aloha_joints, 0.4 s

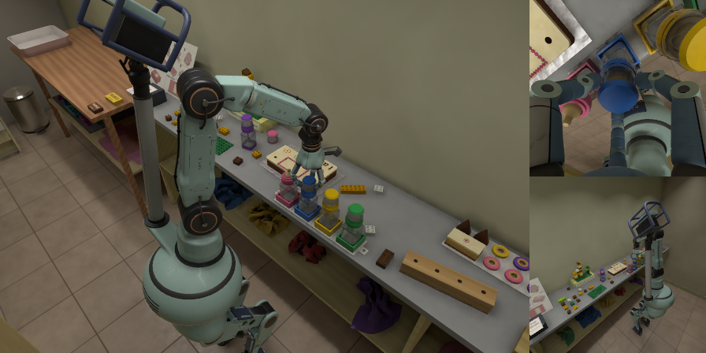R joints 19 -5 118 4 57 132, 327 -112 159, 1 0 -100, -89 -46 -1, 45, tips 0 -29 145, 25 16 145, -28 16 145. Torso joints 215. Base. Camera -340 -722 1001, 46 59 -67, 76 -65 -5
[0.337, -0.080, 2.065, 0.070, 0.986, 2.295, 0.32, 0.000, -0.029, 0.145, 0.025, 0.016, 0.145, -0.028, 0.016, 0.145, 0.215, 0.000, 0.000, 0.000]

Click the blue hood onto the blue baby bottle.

[0.337, -0.083, 2.063, 0.070, 0.996, 2.296, 0.21, 0.000, -0.012, 0.138, 0.001, 0.002, 0.134, -0.005, 0.002, 0.135, 0.214, 0.000, 0.000, 0.000]
